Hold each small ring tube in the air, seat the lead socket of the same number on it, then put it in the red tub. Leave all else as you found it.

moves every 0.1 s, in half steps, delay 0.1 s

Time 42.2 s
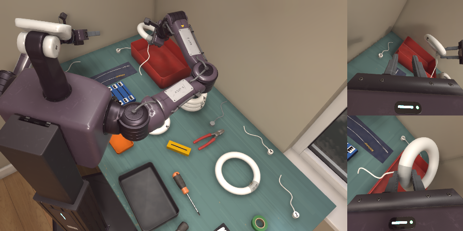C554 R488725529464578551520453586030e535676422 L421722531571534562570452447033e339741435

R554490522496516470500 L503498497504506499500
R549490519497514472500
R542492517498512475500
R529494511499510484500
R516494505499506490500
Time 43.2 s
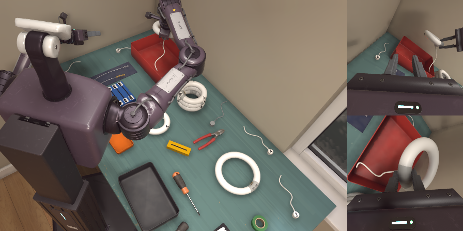C554 R504723536499587549519452585030e525667431 L422722531574531560567453442033e339741435

hold
R497498497
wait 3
R501512496
R501530496
R502556495
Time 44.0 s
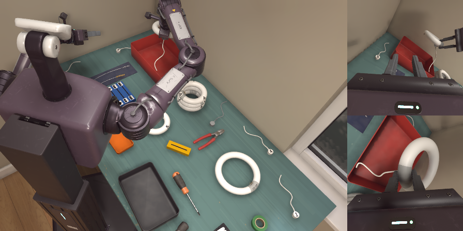C554 R504724536499587549519452586030e525668431 L422722531574531560567453442033e339741435

R502578495501502497500
R502592495
R502594495
R502590493
R502584493
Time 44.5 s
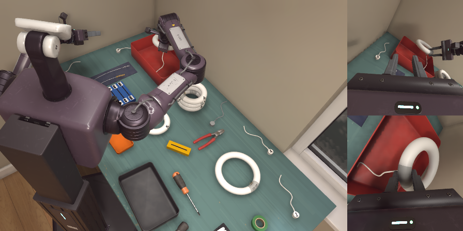C554 R505745536501587549519451585029e527677430 L422722531574531560567453442033e339741435

R501578496
R501572497
R504564499
R505552502
R508538504
